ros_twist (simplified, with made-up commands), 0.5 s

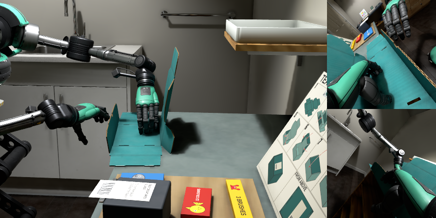R 410 -57 837, 25 50 -83, 37 74 56, 74, tips 15 3 125, 21 91 126, 4 91 126, -13 98 121, -27 95 107. L 566 41 817, 1 0 -100, -5 100 0, 70, tips 16 -4 125, 20 -89 126, 4 -89 125, -13 -90 121, -27 -91 109. Base. Camera 620 -1309 1245, 1 97 -26, 100 -1 1

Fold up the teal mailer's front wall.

right_twist: {linear: {x: -0.018, y: -0.027, z: 0.080}, angular: {x: -0.54, y: 0.26, z: -0.09}}
right_gripper: {position: 0.074}
right_thumb: {thumb_x: 0.000, thumb_y: 0.000, thumb_z: 0.000}
right_index: {index_x: 0.000, index_y: 0.000, index_z: 0.000}
right_middle: {middle_x: 0.000, middle_y: 0.000, middle_z: 0.000}
right_ring: {ring_x: 0.000, ring_y: -0.002, ring_z: 0.000}
right_little: {little_x: -0.001, little_y: 0.000, little_z: 0.000}
left_twist: {linear: {x: 0.000, y: 0.000, z: 0.000}, angular: {x: 0.00, y: 0.00, z: 0.00}}
left_gripper: {position: 0.059}
left_thumb: {thumb_x: -0.001, thumb_y: 0.017, thumb_z: -0.001}
left_index: {index_x: 0.001, index_y: -0.006, index_z: -0.001}
left_middle: {middle_x: -0.001, middle_y: -0.005, middle_z: -0.001}
left_ring: {ring_x: 0.000, ring_y: 0.000, ring_z: 0.000}
left_little: {little_x: 0.000, little_y: 0.000, little_z: 0.000}
cmd_vel: {linear: {x: 0.000, y: 0.000}, angular: {z: 0.000}}
